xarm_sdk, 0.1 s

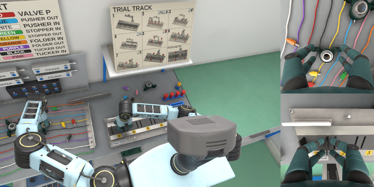R 384 61 48, 0 -3 -100, 1 -100 3, 11, tips 19 -14 131, 19 14 131, -19 14 131, -19 -14 131. L 506 496 55, -8 19 -98, 93 37 0, 64, tips 19 40 131, 19 -40 131, -19 -40 131, -19 40 131. Base. Camera -3 254 1107, 46 -29 -84, -30 -94 15
right.set_servo_cartesian([384.2, 60.9, 48.3, 178.5, 0.2, 0.7])
right.set_gripper_position(86)
right.move_thumb(18.6, -13.7, 131.0)
right.move_index(18.6, 13.8, 130.7)
right.move_middle(-18.6, 14.0, 131.0)
right.move_ring(-18.6, -14.0, 130.8)
left.set_servo_cartesian([506.1, 495.8, 54.9, -180.0, -11.9, 111.9])
left.set_gripper_position(484)
left.move_thumb(18.6, 40.0, 131.2)
left.move_index(18.6, -39.8, 131.3)
left.move_middle(-18.6, -39.8, 131.3)
left.move_ring(-18.6, 39.8, 130.8)
base.move(0.0, 0.0, 0.0)

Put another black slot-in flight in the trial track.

right.set_servo_cartesian([384.0, 60.3, 55.7, 178.5, 0.2, 0.7])
right.set_gripper_position(85)
right.move_thumb(18.6, -13.9, 131.1)
right.move_index(18.6, 13.9, 130.7)
right.move_middle(-18.6, 14.1, 131.0)
right.move_ring(-18.6, -14.2, 130.7)
left.set_servo_cartesian([506.2, 495.8, 54.8, -180.0, -12.0, 111.9])
left.set_gripper_position(486)
left.move_thumb(18.6, 39.9, 130.8)
left.move_index(18.6, -40.1, 130.9)
left.move_middle(-18.6, -40.1, 130.9)
left.move_ring(-18.6, 40.4, 130.6)
base.move(-0.1, 0.1, 0.0)
